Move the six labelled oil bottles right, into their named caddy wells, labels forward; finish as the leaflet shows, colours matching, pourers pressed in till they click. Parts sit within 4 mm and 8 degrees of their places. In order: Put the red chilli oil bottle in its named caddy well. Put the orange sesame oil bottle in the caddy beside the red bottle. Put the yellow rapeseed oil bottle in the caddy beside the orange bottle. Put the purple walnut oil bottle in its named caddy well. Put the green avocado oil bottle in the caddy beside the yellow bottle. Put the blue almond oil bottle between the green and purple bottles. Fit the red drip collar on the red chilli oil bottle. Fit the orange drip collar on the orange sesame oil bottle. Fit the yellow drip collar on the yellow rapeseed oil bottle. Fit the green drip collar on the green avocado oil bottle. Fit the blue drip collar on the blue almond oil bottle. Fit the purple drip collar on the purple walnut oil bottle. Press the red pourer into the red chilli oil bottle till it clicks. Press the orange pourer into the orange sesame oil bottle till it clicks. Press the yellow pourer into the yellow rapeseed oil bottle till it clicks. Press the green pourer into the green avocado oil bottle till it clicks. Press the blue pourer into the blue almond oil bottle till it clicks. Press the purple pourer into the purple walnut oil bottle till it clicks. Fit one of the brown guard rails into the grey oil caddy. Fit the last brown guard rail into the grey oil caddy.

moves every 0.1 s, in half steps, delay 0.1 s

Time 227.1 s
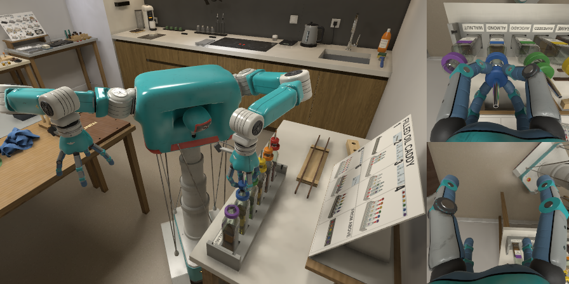C534 R402618396501600500595499532126t500427623i572500623m500572623r428500623e342579436 L521635392500600499474501597026t500517623i520500623m500478621r480500622e568578448

L500514500i467502479m502528483r531502479
L499512502i467502479m502528483r531502479
L499512502i467502479m502528483r531502479
L502508501i467502479m502528483r531502479
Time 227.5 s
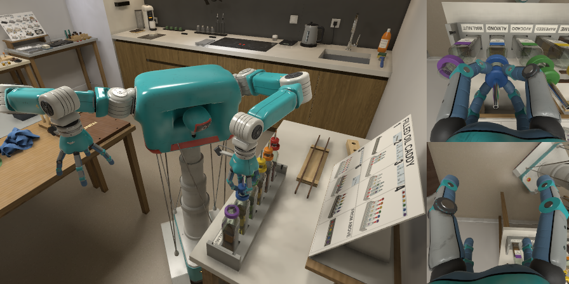C534 R402618397501600499595499532126t500427623i572500623m500572623r428500623e342579436 L521637392500600499474501597026t500517623i520500623m500478621r480500622e568579448

L502502501i467502479m502528483r531502479
L502494501i467502478m502528483r531502479
L500488500i467502478m502528483r531502479
L498484499i467502478m502528483r531502479
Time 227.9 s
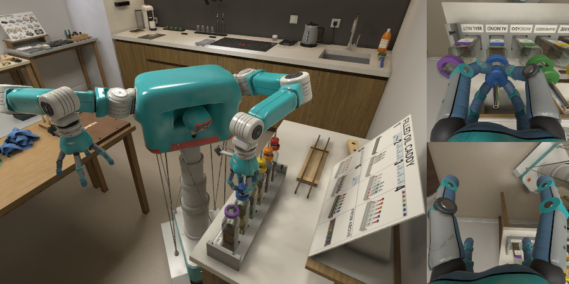C534 R402618396501600500595499532126t500427623i572500623m500572623r428500623e342579436 L521637392500600500474500597026t500517623i520500623m500478621r480500622e568579448

Li467503478m502528483r531502479
Li467503478m502528483r531503479
Li467503478m502528483r531503479
Li467503478m502528483r531503479
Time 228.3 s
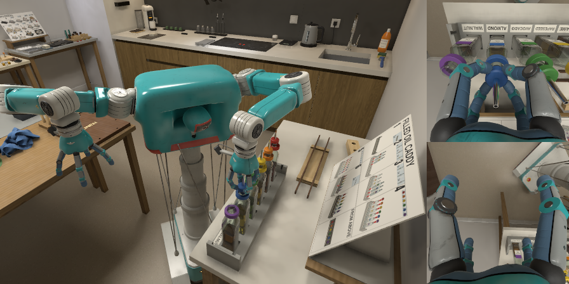C534 R402618396501600500595499532126t500427623i572500623m500572623r428500623e342579436 L521635392500600500474500597026t500517623i520500623m500478621r480500622e567578448

L500498503t500488494i482502491m501516493r517502491
L500504503t500501500i499500500m500501500r501500500
Lt500501500i501500500m500499500r499500500
L499496502t500502500i502500500m500498500r498500500
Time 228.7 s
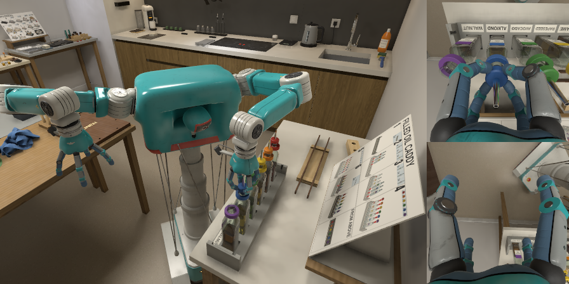C534 R402618396501600500595499532126t500427623i572500623m500572623r428500623e342579435 L521636392500600500474500597029t500519623i521500623m500477622r479500622e568579448

L499494502t500503500i503500500m500497500r497500500
L499492502t500510500i508500500m500491501r492500500
L499484502t500518500i516500500m500482501r483500500
L499474502t500516500i515500500m500484501r484500500
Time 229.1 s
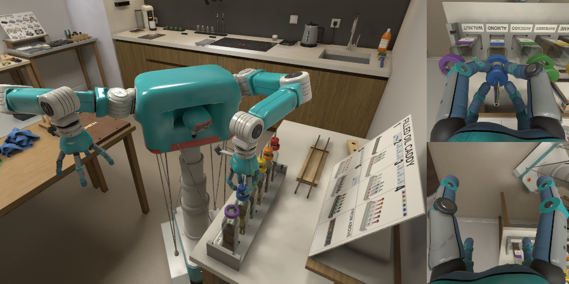C534 R402618396501600500595499532126t500427623i572500623m500572623r428500623e342579435 L521635392500600499474501597041t500525623i526500623m500471622r474500623e567578448

L500452503m500491501r490500501
L500426503t500504500m500499500r496500500
L508408506e493452515
L521406515t500501500
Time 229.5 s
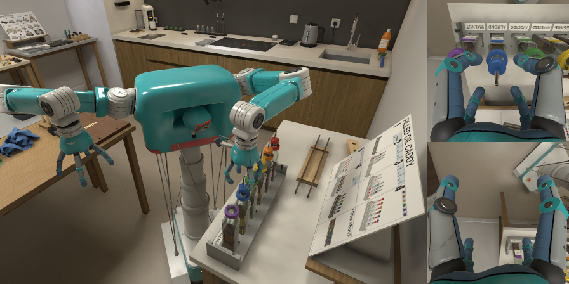C534 R402618396501600500595499532126t500427623i572500623m500572623r428500623e342579435 L521623392500600499474501597065t500538623i539500623m500460623r461500623e566571450

L549416532500496500500
L580434550500492500500
L603456561500488500500
L613480567500482500500
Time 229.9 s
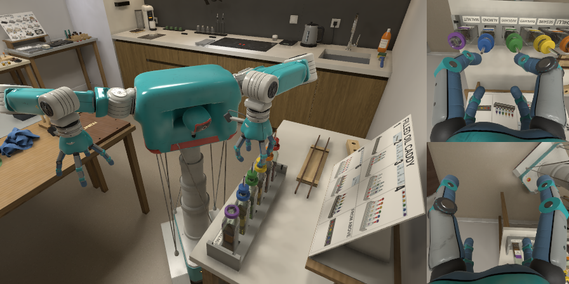C534 R402618396501600500595499532126t500427623i572500623m500572623r428500623e342579436 L534607400500600499471501596065t500539623i539500623m500461623r461500623e579564461

L613504570501478498500
L612520569503476500500e582508586
L612534566502474501500
L607542562500472500500
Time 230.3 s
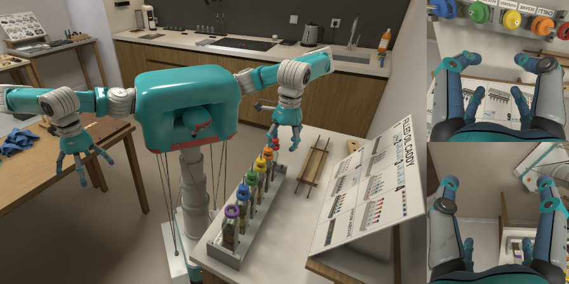C534 R402618396501600500595499532126t500427623i572500623m500572623r428500623e342579436 L559609414500600499455501589065t500539623i539500623m500461623r461500623e597566479

L605548561501472498500
L604552560500472500500
L604556560500472500500e540524587
L601558560500472500500e531522582
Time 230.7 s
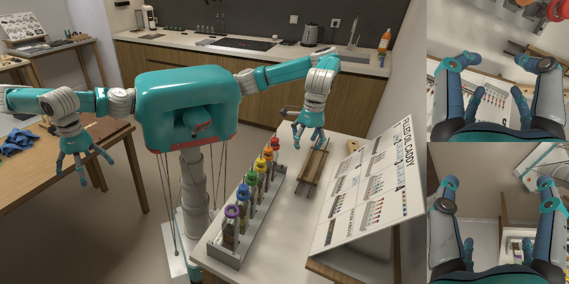C534 R402618396501600500595499532126t500427623i572500623m500572623r428500623e342579435 L582621427500600499437501578065t500539623i539500623m500461623r461500623e609572498

L599556559500472500500e525524577
L601556557502472501500e518522572
L605556558500472500500e512518567
L605554558500470500500
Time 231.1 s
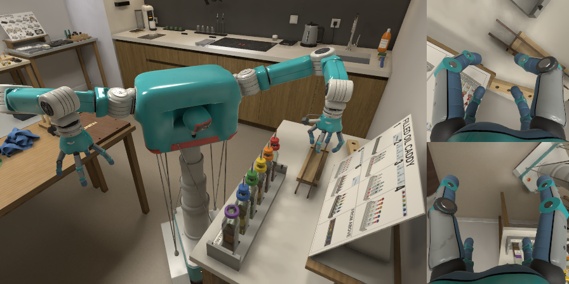C534 R402618396501600500595499532126t500427623i572500623m500572623r428500623e342579436 L605634440500600500422500563065t500539623i539500623m500461623r461500623e613577514

L605550558500472500500
L606552556500472500500
L608552555500472500500
L608552555500476500500
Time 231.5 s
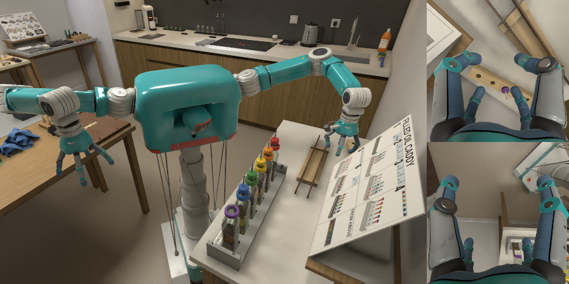C534 R402618396501600500595499532126t500427623i572500623m500572623r428500623e342579436 L628646452500600500410500545065t500539623i539500623m500461623r461500623e614581523

L609554553500480500500
L609556553500482497500
L603554551500488497500
L588546544500494500500
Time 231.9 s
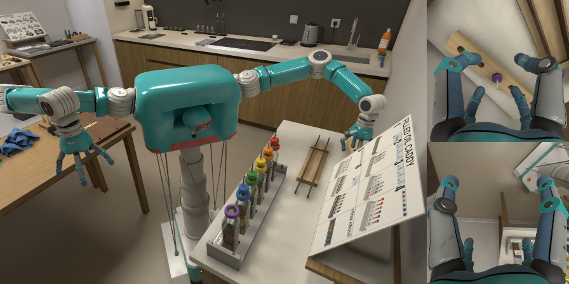C534 R402618396501600499595499532126t500427623i572500623m500572623r428500623e342579436 L652658464500600500405500531065t500539623i539500623m500461623r461500623e615585523

L567536535500496500500
L545524521e502512478
L524510512e500504487
hold
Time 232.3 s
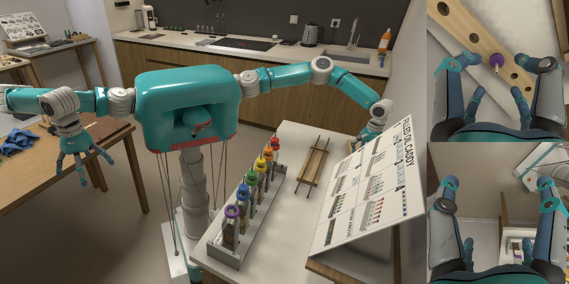C534 R402618396501600499595499532126t500427623i572500623m500572623r428500623e342579436 L665666471500600500404500529065t500539623i539500623m500461623r461500623e616589519

hold
L500498500
L500498500
hold
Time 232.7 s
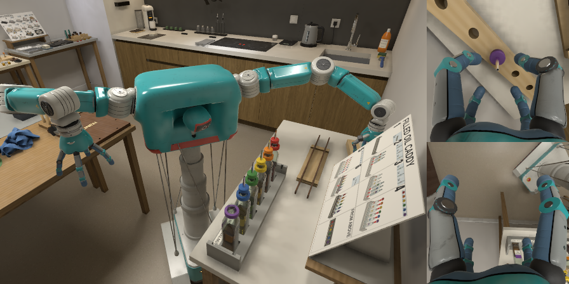C534 R402618396501600500595499532126t500427623i572500623m500572623r428500623e342579436 L666666471500600500404500529065t500539623i539500623m500461623r461500623e616589519

hold
L499512502t500496500i496500500m500504500r504500500
L499530502t500495500i495500500m500505500r505500500
L500552500t500495500i495500500
L500564500t500495500i495500500m500505500r505500500
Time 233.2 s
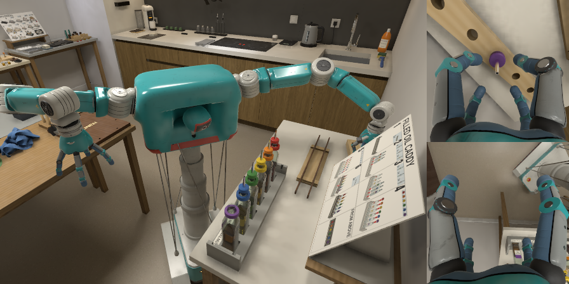C534 R402618396501600500595499532126t500427623i572500623m500572623r428500623e342579436 L665671471500600500404500529059t500536623i536500623m500464623r464500623e616592517

L500556500t500494500i495500500m500505500r505500500
L499538502t500495500i495500500m500505500r505500500
L499518502t500494500i495500500m500505500r505500500
Lt500494500i495500500m500505500r505500500
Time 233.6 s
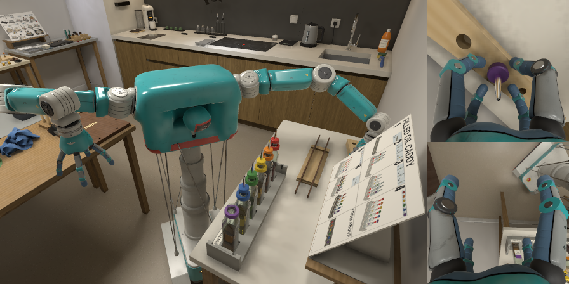C534 R402618396501600500595499532126t500427623i572500623m500572623r428500623e342579436 L665682471500600500404500529047t500530623i531500623m500469623r469500623e617596514

Lt500494500i495500500m500505500r505500500
Lt500494500i495500500m500505500r505500500
Lt500495500i495500500m500504500r505500500
Lt500495500i495500500m500505500r505500500
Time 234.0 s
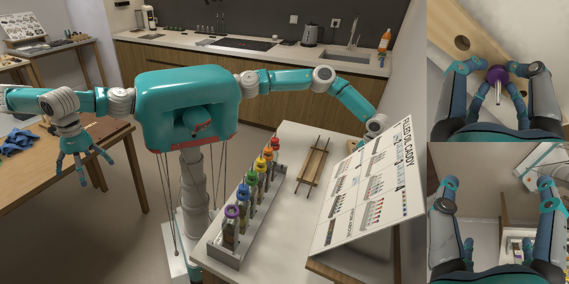C534 R402618396501600500595499532126t500427623i572500623m500572623r428500623e342579436 L665682471500600500404500529035t500522623i526500623m500474623r475500623e617596514

Lt500494500i495500500m500505500r505500500
Lt500499500i495500500m500505500r505500500
L502498501t500500499i494500500m500499500r505500500
L502488501t500493497i493500497m500507497r506500497
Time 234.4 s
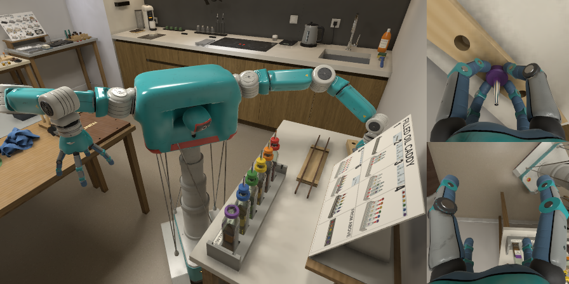C534 R402618396501600500595499532126t500427623i572500623m500572623r428500623e342579436 L665681471500600500404500529030t500520624i522500624m500477624r479500624e617596514

L500472500t500483492i480500490m500520490r519500490
L497442497t500476487i470500481m500532481r530500481
L490416497t500475485i467500478m500535478r533500478
L467402483500502500500m500534478
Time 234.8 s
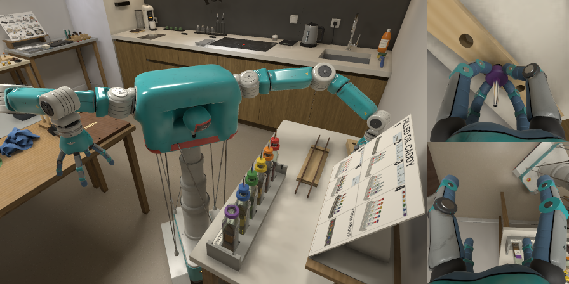C534 R402618396501600500595499532126t500427623i572500623m500572623r428500623e342579436 L665673470500600500404500529027t500518623i520500623m500478623r480500622e616591518

L444400467500506500500
L424404453500510500500
L415412449500512500500
L408422445500516500500
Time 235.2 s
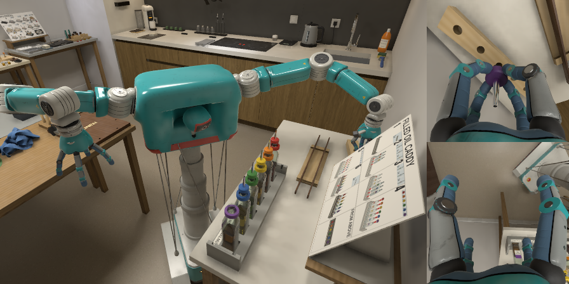C534 R402618396501600500595499532126t500427623i572500623m500572623r428500623e342579436 L652653462500600500406500534027t500517623i520500623m500478623r481500622e614583523

L406430444502518501500e493474486
L403436441502522501500e495478475
L402440437500524500500
L403448436500526500500
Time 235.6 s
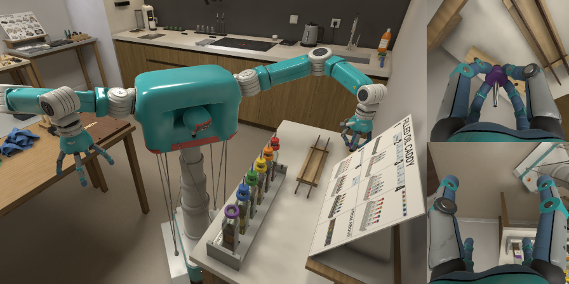C534 R402618396501600500595499532126t500427623i572500623m500572623r428500623e342579435 L631638449501600500412500547027t500517623i520500623m500478623r481500622e613578519

L401452434502526501500
L399458430502524501500
L398464429500524500500
L398470426499526502500e480484421
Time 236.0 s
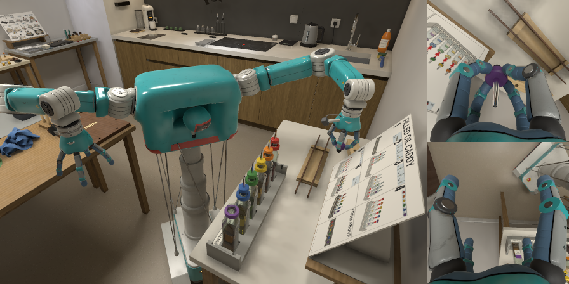C534 R402618396501600499595499532126t500427623i572500623m500572623r428500623e342579436 L610629434501600500422500563026t500517623i520500623m500478623r481500622e611576505

L399476425499526502500e472482415
L400480423500524500500
L399484422500524500500
L399488422500526500500
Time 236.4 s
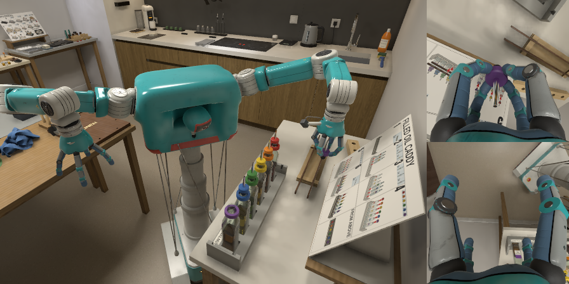C534 R402618396501600499595499532126t500427623i572500623m500572623r428500623e342579436 L588624417500600501436500577026t500517623i520500623m500478623r481500622e604573485

L399488422500526500500
L399486422499524502500e432494410
L397482423497524500500
L398482426498524499500
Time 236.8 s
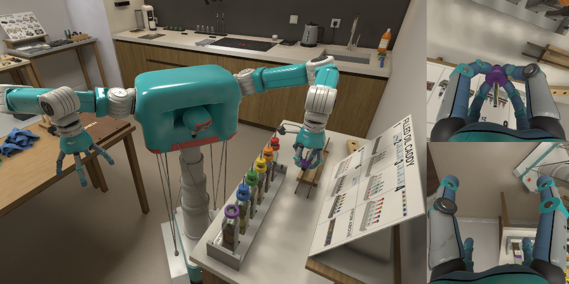C534 R402618396501600499595499532126t500427623i572500623m500572623r428500623e342579436 L565622400500600501451499587026t500517623i520500623m500478623r481500622e589572465

L395484426500524500500
L391490428499522502500
L386496434497518500500
L382506445498514499500
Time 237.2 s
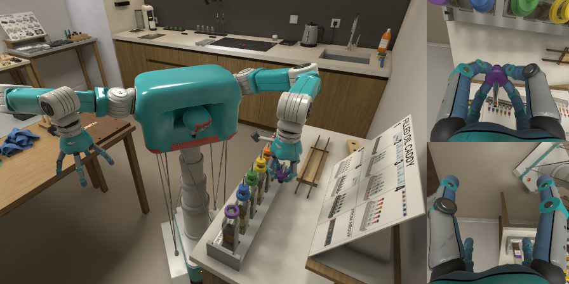C534 R402618396501600499595499532126t500427623i572500623m500572623r428500623e342579436 L542620384500600501467499594026t500517623i520500623m500478623r481500622e566574449

L383518456498512499500
L396528472497508500500t500477486i468499478r532499478
L416534485499504502500i468499478r532499478
L444528496500502500500i468499478r532499478
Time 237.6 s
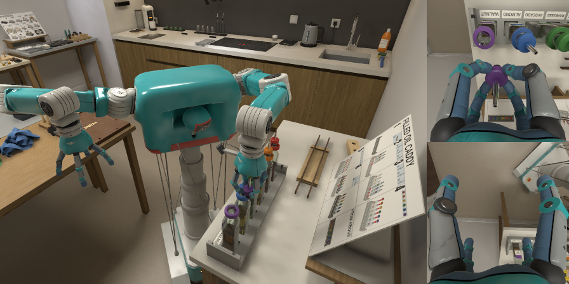C534 R402618396501600500595499532126t500427623i572500623m500572623r428500623e342579436 L518625375500600500474500597026t500517623i520500623m500478623r481500622e544580442

L466518500i468499478r532499478
L483508502i468499478r532499478
Li468499478r532499478
Li468498478r532498478
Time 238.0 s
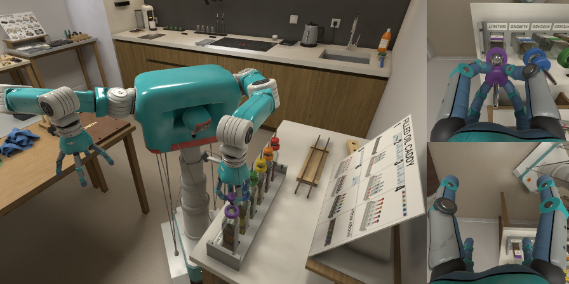C534 R402618396501600500595499532126t500427623i572500623m500572623r428500623e342579436 L512629375500600501474500597026t500517623i520500623m500478623r481500622e540582441

Li468498478r532498478
Li468498478r532498478
L499498502i468498478r532498478
L497500503i468498478r532498478
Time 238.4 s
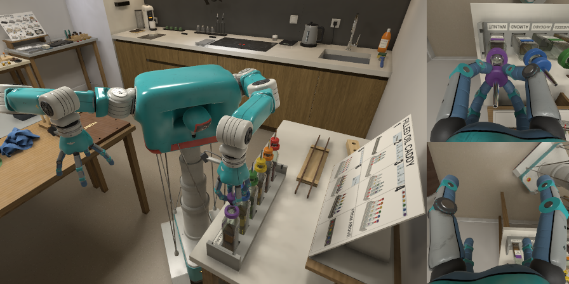C534 R402618396501600500595499532126t500427623i572500623m500572623r428500623e342579436 L512629375500600500475500597026t500517623i520500623m500478623r481500622e540582441

Li468498478r532498478
L499500504i468498478r532498478
L500504503i468498478r532498478
L499510502i468498478r532498478
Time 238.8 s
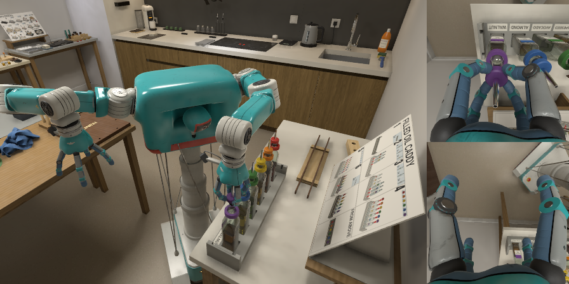C534 R402618396501600500595499532126t500427623i572500623m500572623r428500623e342579436 L512630375500600500474500597026t500517623i520500623m500478623r481500622e541582441

L499516502i468498478r532498478
L499522502i468498478r532498478
L502524501i468498478r532498478
L500524503i468498478r532498478
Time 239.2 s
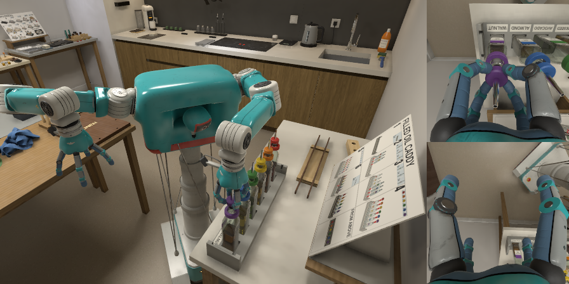C534 R402618396501600500595499532126t500427623i572500623m500572623r428500623e342579436 L511634375500600500474500597026t500517623i520500623m500478623r481500622e542584441

L500518503i468498478m499534478r532498478
L499512502i468498478m499534478r532498478
L500512500i468498479m499534479r532498479
Lt500477487i468498479m499534479r532498479
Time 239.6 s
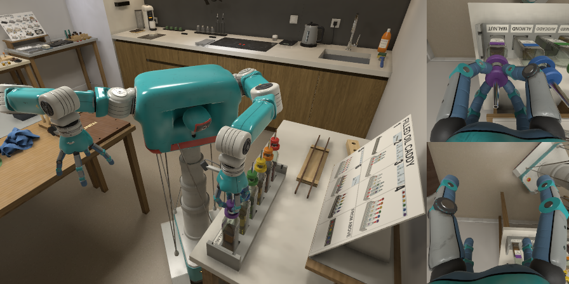C534 R402618397501600499595499532126t500427623i572500623m500572623r428500623e342579436 L511637375500600500474500597026t500517623i520500622m500478622r481500622e543585441

L502504501i468498479m499534479r532498479
L502498501i468498479m499534479r532498479
L502490501i468498479m499534479r532498479
L502484501i468498478r532498478
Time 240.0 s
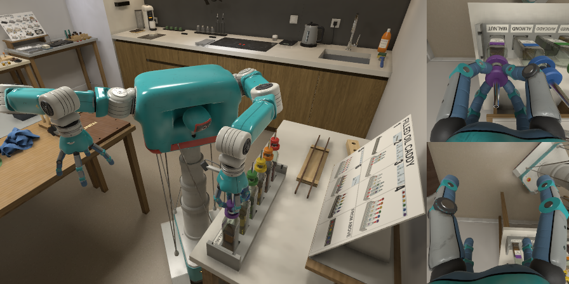C534 R402618396501600500595499532126t500427623i572500623m500572623r428500623e342579436 L512637375500600500474500597026t500517623i520500622m500478622r481500622e543585441

L502484501t500477486i468497478m499534478r532498478
L500488503i468497478m499534478r532497478
Li468497478m499534478r532497478
Li468497478m499534478r532497478
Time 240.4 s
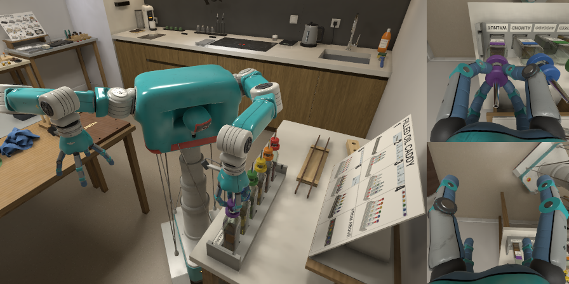C534 R402618396501600500595499532126t500427623i572500623m500572623r428500623e342579436 L512635375500600501475500597026t500517623i520500622m500478623r481500622e543585441

Lt500482490i475498485m499527485r525498485
L500500503t500494497i491499496m500510496r509499496
L500504503t500501500i501500500m500499500r499500500
Lt500502500i502500500m500498500r498500500
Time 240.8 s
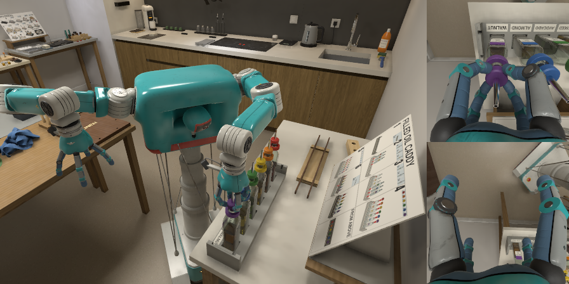C534 R402618396501600500595499532126t500427623i572500623m500572623r428500623e342579436 L512636375500600500475500597028t500518623i521500623m500477623r480500623e543585441

L499494502t500503500i503500500m500497500r497500500
L497492503t500504500i503500500m500497500r497500500
L497490503t500514500i512500500m500489500r488500500
L499480502t500521499i519500500m500481500r481500500
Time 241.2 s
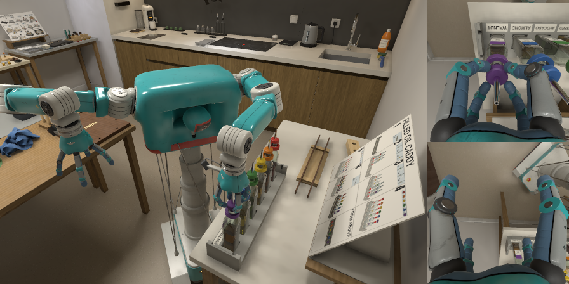C534 R402618396501600500595499532126t500427623i572500623m500572623r428500623e342579436 L512635375500600500474500597036t500523623i524500623m500474623r476500623e543584441

L500466500t500526499i525500500m500474500r474500500
L499442502t500526500i528500500m500472500r472500500
L502418504t500521500i523500500m500477500r477500500
L510404513500498500500m500488499
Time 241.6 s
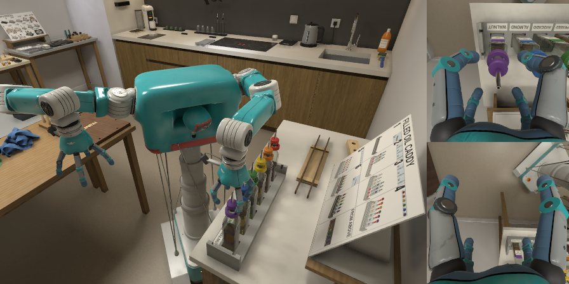C534 R402618396501600500595499532126t500427623i572500623m500572623r428500623e342579436 L512626375500600500474500597093t500552623i551500624m500446624r449500624e539579442

L521404522500492500500
L541416539498484499500
L556432554497476497500t500501500e596442535
L570450566497464497500r499500500e611446547
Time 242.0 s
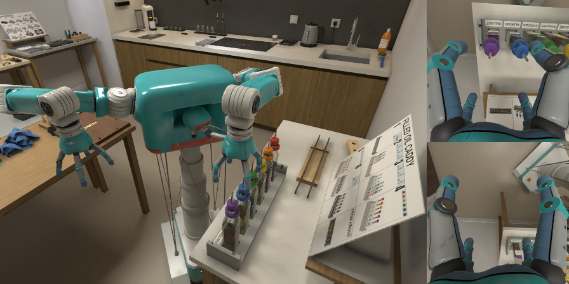C534 R402618396501600500595499532126t500427623i572500623m500572623r428500623e342579436 L518608381501600499466501594109t500561623i561500623m500439623r439500623e551568447

L577466574497454497500
L576482575494446498500
L572496573495438496500
L569506567497434495500
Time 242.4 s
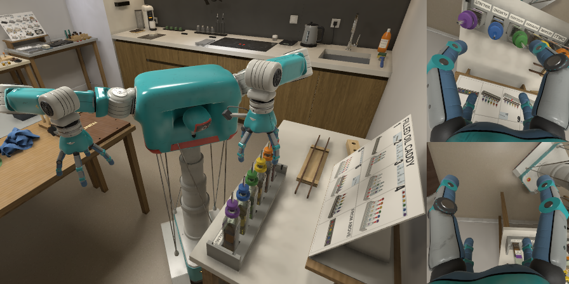C534 R402618396501600500595499532126t500427623i572500623m500572623r428500623e342579436 L535602396503600496435505576110t500562623i561500623m500439623r439500623e574560460

L566514565495432493500
L563520562496430492500
L563526559498428493500
L561530558499428492500e539494550
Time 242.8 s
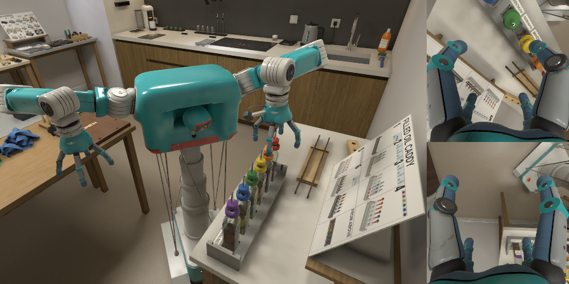C534 R402618396501600500595499532126t500427623i572500623m500572623r428500623e342579436 L549606410511599496407511534110t500562623i561500623m500439623r439500623e587559472

L560534557499428492500e536496548
L558534555499428492500e534502544
L559536554502430491500e532506539
L561538552504430493500e531510538
